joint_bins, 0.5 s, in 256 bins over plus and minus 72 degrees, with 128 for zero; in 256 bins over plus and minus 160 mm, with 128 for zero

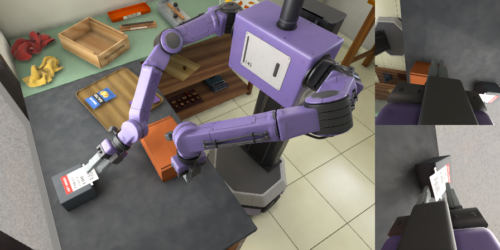R joints 94 6 43 52 -127 -39 24, 797 -130 87, 86 -8 -50, 50 -5 87, 40. L joints 119 21 48 82 101 79 -76, 567 125 149, 0 0 -100, 99 -14 0, 6. Torso joints 721. Base. Camera 821 450 934, -38 -49 -78, -79 61 0

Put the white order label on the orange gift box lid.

129 128 128 129 130 128 127 1 128 128 128 128 128 128 128 21 128 128 128 128
